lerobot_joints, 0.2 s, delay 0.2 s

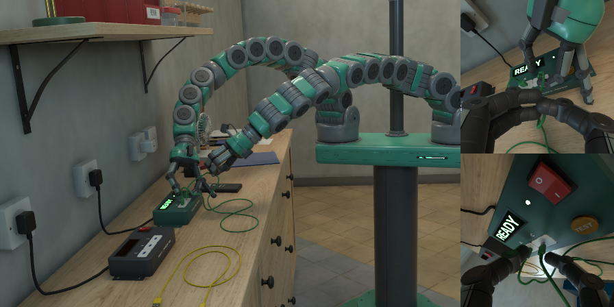R joints 20 18 10 16 34 15 152, 807 -486 865, 59 26 -77, -73 58 -37, 61, tips 0 -18 146, 12 103 128, -12 16 147. L joints -55 23 15 7 31 13 -1, 776 -414 918, 39 -68 -62, -88 -8 -47, 0, tips 0 7 130, 12 -3 130, -12 -2 132. Camera 1986 240 1279, -88 -42 -22, -42 91 -8
{"right_j1.pos": 20.3, "right_j2.pos": 18.4, "right_j3.pos": 9.7, "right_j4.pos": 15.7, "right_j5.pos": 34.5, "right_j6.pos": 15.0, "right_j7.pos": 151.9, "right_grip.pos": 48, "right_thumb_x.pos": 0.0, "right_thumb_y.pos": -18.2, "right_thumb_z.pos": 145.9, "right_index_x.pos": 11.5, "right_index_y.pos": 103.5, "right_index_z.pos": 128.4, "right_middle_x.pos": -11.5, "right_middle_y.pos": 16.4, "right_middle_z.pos": 147.0, "left_j1.pos": -55.4, "left_j2.pos": 23.4, "left_j3.pos": 14.9, "left_j4.pos": 7.2, "left_j5.pos": 30.7, "left_j6.pos": 12.9, "left_j7.pos": -0.8, "left_grip.pos": 0, "left_thumb_x.pos": 0.0, "left_thumb_y.pos": 7.3, "left_thumb_z.pos": 129.9, "left_index_x.pos": 11.5, "left_index_y.pos": -3.1, "left_index_z.pos": 129.7, "left_middle_x.pos": -11.5, "left_middle_y.pos": -2.2, "left_middle_z.pos": 131.7}

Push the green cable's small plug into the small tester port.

{"right_j1.pos": 25.3, "right_j2.pos": 19.1, "right_j3.pos": 3.0, "right_j4.pos": 13.3, "right_j5.pos": 26.0, "right_j6.pos": 18.0, "right_j7.pos": 156.8, "right_grip.pos": 48, "right_thumb_x.pos": 0.0, "right_thumb_y.pos": -18.0, "right_thumb_z.pos": 145.8, "right_index_x.pos": 11.5, "right_index_y.pos": 103.4, "right_index_z.pos": 128.4, "right_middle_x.pos": -11.5, "right_middle_y.pos": 16.2, "right_middle_z.pos": 147.1, "left_j1.pos": -55.4, "left_j2.pos": 23.5, "left_j3.pos": 15.1, "left_j4.pos": 7.2, "left_j5.pos": 31.0, "left_j6.pos": 12.9, "left_j7.pos": -1.2, "left_grip.pos": 0, "left_thumb_x.pos": 0.0, "left_thumb_y.pos": 4.6, "left_thumb_z.pos": 128.1, "left_index_x.pos": 11.5, "left_index_y.pos": -2.4, "left_index_z.pos": 129.3, "left_middle_x.pos": -11.5, "left_middle_y.pos": 1.6, "left_middle_z.pos": 129.5}
